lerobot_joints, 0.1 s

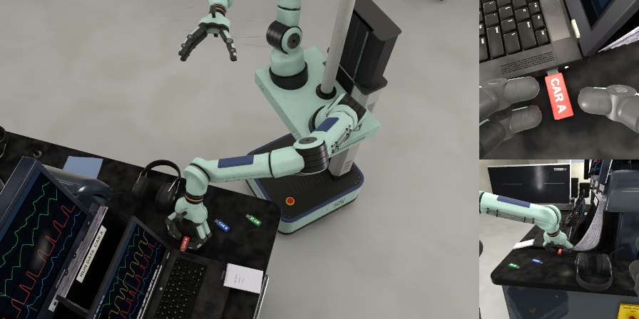R joints -7 -20 -11 139 71 55 -45, 455 -113 1313, 60 80 -7, 79 -60 -9, 152, tips 0 -92 177, 15 90 178, -15 90 178. L joints 23 47 41 80 114 -76 7, 801 353 1006, 45 35 -82, 55 -83 -5, 35, tips 0 29 159, 15 -27 160, -15 -28 160. Torso joints 502. Camera 879 942 2546, -23 -44 -87, -88 47 -1
{"right_j1.pos": -7.4, "right_j2.pos": -19.6, "right_j3.pos": -10.9, "right_j4.pos": 139.4, "right_j5.pos": 71.2, "right_j6.pos": 55.1, "right_j7.pos": -45.5, "right_grip.pos": 100, "right_thumb_x.pos": 0.0, "right_thumb_y.pos": -91.8, "right_thumb_z.pos": 176.7, "right_index_x.pos": 15.2, "right_index_y.pos": 90.1, "right_index_z.pos": 178.2, "right_middle_x.pos": -15.2, "right_middle_y.pos": 90.1, "right_middle_z.pos": 178.2, "left_j1.pos": 22.8, "left_j2.pos": 47.4, "left_j3.pos": 41.3, "left_j4.pos": 80.0, "left_j5.pos": 113.6, "left_j6.pos": -75.5, "left_j7.pos": 7.1, "left_grip.pos": 23, "left_thumb_x.pos": 0.0, "left_thumb_y.pos": 29.3, "left_thumb_z.pos": 158.8, "left_index_x.pos": 15.2, "left_index_y.pos": -27.4, "left_index_z.pos": 160.3, "left_middle_x.pos": -15.2, "left_middle_y.pos": -28.3, "left_middle_z.pos": 159.9, "t1.pos": 502.0}

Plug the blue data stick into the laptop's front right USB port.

{"right_j1.pos": -7.4, "right_j2.pos": -19.6, "right_j3.pos": -10.9, "right_j4.pos": 139.4, "right_j5.pos": 71.2, "right_j6.pos": 55.2, "right_j7.pos": -45.5, "right_grip.pos": 100, "right_thumb_x.pos": 0.0, "right_thumb_y.pos": -91.7, "right_thumb_z.pos": 176.7, "right_index_x.pos": 15.2, "right_index_y.pos": 90.1, "right_index_z.pos": 178.2, "right_middle_x.pos": -15.2, "right_middle_y.pos": 90.1, "right_middle_z.pos": 178.2, "left_j1.pos": 22.2, "left_j2.pos": 46.2, "left_j3.pos": 41.5, "left_j4.pos": 80.0, "left_j5.pos": 115.2, "left_j6.pos": -76.5, "left_j7.pos": 6.7, "left_grip.pos": 23, "left_thumb_x.pos": 0.0, "left_thumb_y.pos": 29.1, "left_thumb_z.pos": 159.5, "left_index_x.pos": 15.2, "left_index_y.pos": -27.0, "left_index_z.pos": 160.4, "left_middle_x.pos": -15.2, "left_middle_y.pos": -28.4, "left_middle_z.pos": 160.0, "t1.pos": 502.0}
